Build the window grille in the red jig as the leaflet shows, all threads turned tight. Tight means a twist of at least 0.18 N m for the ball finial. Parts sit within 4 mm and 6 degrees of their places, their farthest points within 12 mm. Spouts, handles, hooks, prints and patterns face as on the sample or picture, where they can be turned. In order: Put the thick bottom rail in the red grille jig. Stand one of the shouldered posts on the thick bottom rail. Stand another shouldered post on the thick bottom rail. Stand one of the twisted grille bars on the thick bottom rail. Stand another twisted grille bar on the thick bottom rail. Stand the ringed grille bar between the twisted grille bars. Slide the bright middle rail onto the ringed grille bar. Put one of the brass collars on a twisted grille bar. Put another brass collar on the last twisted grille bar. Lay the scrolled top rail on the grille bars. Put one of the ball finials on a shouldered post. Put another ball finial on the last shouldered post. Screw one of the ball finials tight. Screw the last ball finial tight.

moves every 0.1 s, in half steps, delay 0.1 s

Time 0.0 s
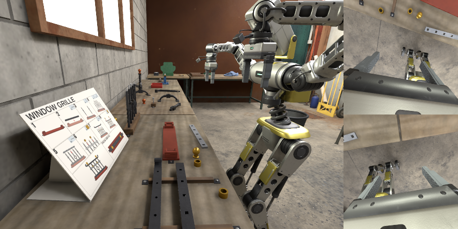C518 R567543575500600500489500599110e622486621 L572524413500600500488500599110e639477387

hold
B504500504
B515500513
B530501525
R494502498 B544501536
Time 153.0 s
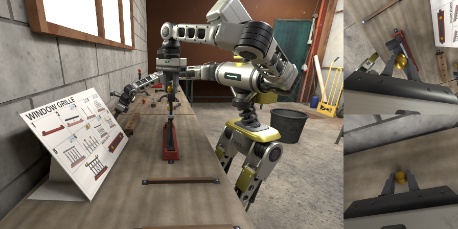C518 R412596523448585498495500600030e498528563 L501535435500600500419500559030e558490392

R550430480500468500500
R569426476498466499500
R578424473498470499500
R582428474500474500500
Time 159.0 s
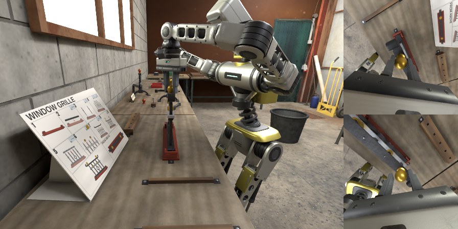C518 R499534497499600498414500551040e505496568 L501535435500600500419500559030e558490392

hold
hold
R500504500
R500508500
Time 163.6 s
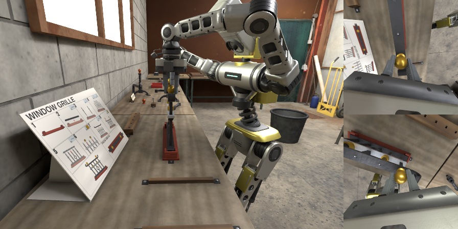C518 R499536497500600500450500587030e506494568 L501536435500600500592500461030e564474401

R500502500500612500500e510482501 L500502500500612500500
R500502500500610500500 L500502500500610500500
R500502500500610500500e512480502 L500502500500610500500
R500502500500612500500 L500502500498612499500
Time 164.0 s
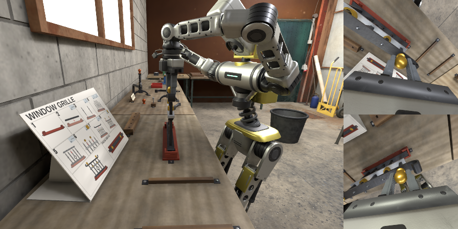C518 R499536497500600500529500596030e508490568 L501536435500600500535500406030e562479396

R500502500500612500500 L500502500498612499500
R500502500498610499500e513480500 L500502500500610500500e492518491
R500502500498610499500 L500502500500610500500
R500502500500612500500 L500502500500612500500
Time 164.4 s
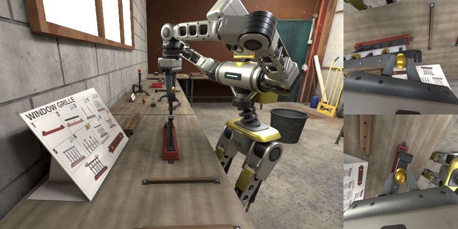C518 R499536497500600500594500535030e512485568 L501536435500600500447500415030e560485393

R500502500500612500500e516476497 L498502499500612500500
R500502500500610500500 L498502499500610500500
R500502500500610500500 L500500500500610500500
R500502500500610500500e516476495 L500500500500610500500e496514494
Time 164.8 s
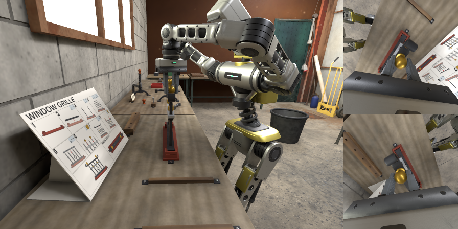C518 R499536497499600500590501456030e515480568 L501536435500600500402500481030e558490392

R500502500498612499500 L500500500500612500500
R500502500498612499500e507490498 L500500500500612500500
R500500500501610498500 L498500499500610500500
R500500500501610498500e500502500 L498500499500610500500
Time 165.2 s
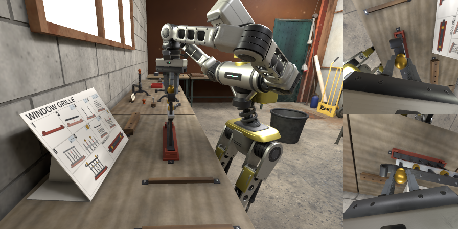C518 R499536497499600500539500408030e517477567 L501536435500600500413500550030e557493391

R503502499500612500500e495508503 L500500500500610500500
R500502500500612500500 L500500500500612500500
R500502500498610499500e499500502 L500500500500612500500
R500502500500610500500e499502502 L500500500500612500500
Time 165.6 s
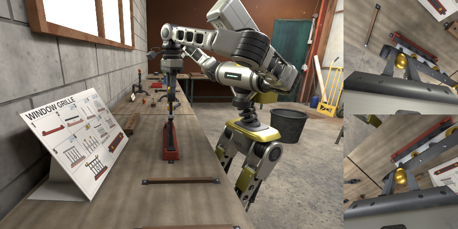C518 R499536497500600500459500409030e517477567 L501536435500600500477500597030e556496390

R500500500500604500500 L500500500500604500500
R500500500500566500500 L500500500500566500500
R500500500500526500500
hold
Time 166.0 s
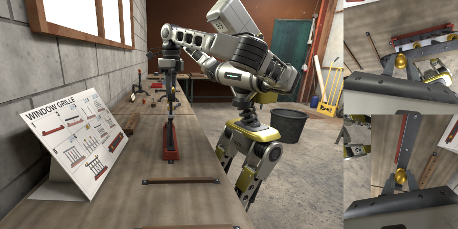C518 R499536497500600500411500455030e518476567 L501536435500600500544500590030e555499390

hold
R500500500500498500510 L500500500500500500510
R500500500500498500509 L500500500500500500509
hold
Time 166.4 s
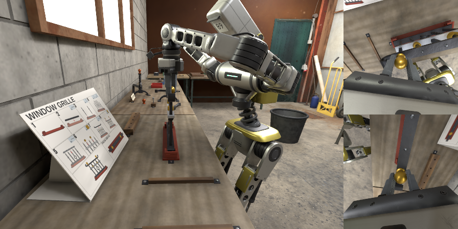C518 R499536497500600500410500456040e518476567 L501536435500600500545500589039e555499390

hold
R500500500500494500500 L500500500500492500500
R500500500500458500500 L500500500500456500500e504486501
R500500500500420500500 L500500500500416500500
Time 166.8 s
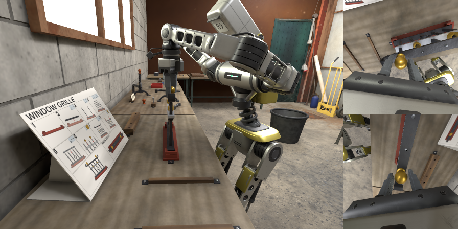C518 R499536497500600500411500455039e518476567 L501536435500600500543500590039e555499390

R500500500500402500500 L500498500500394500500
R500500500500400500500 L500500500500390500500
R500500500500398500500e489520503 L500500500500390500500
R500500500500398500500 L500500500500390500500e508482502
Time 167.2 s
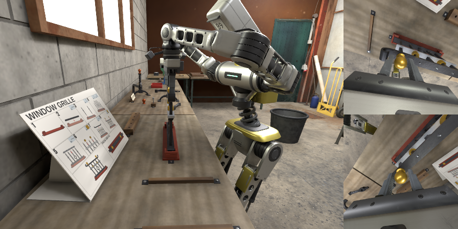C518 R499536497500600500465500406039e514481568 L501536435500600500465500594039e556495390

R500500500500398500500 L500500500500390500500
R500500500500398500500 L500500500500390500500
R500502500500398500500 L500502500500390500500
R500500500500398500500e491516501 L500500500499392502500e509478505
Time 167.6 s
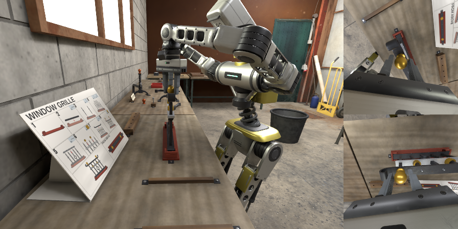C518 R499536497500600500539500408039e511486568 L501536435500600500408500540039e557492391

R500500500500398500500 L500500500500392500500
R500500500500398500500 L500498500502390501500
R500500500500398500500 L500500500502390501500
R500500500500398500500e492514499 L500500500500390500500e510478509
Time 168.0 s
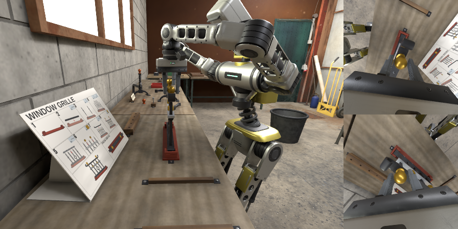C518 R499536497500600500587500451039e509489568 L501536435500600500404500471039e559489392

R500500500500398500500 L500500500500390500500
R500500500500398500500 L500498500500390500500
R500500500500398500500e492514499 L500500500500390500500
R500500500500398500500 L500502500500390500500
